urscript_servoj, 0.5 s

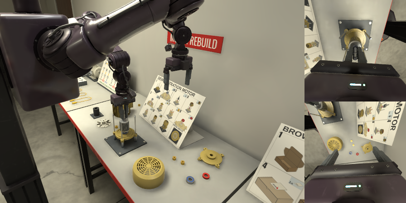R joints 129 42 -127 99 -77 26 61, 504 -250 355, 0 0 -100, 98 -18 0, 110. L joints 101 1 -118 104 -60 4 91, 359 -40 165, 0 0 -100, -98 18 0, 14. Torso joints 858. Base. Camera -110 -711 635, 64 64 -43, 71 -70 2
servoj([2.2584, 0.7300, -2.2086, 1.7209, -1.3508, 0.4624, 1.0616]) # right
rq_move(0) # right
servoj([1.7658, 0.0205, -2.0581, 1.8140, -1.0542, 0.0741, 1.5872]) # left
rq_move(222) # left
set_torso([0.858])
set_base([0.000, 0.000, 0.0000])

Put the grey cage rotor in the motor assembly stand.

servoj([2.2588, 0.7296, -2.2086, 1.7201, -1.3513, 0.4630, 1.0609]) # right
servoj([1.7633, 0.0192, -2.0601, 1.8129, -1.0530, 0.0740, 1.5868]) # left
rq_move(176) # left
set_base([0.000, 0.000, -0.0001])
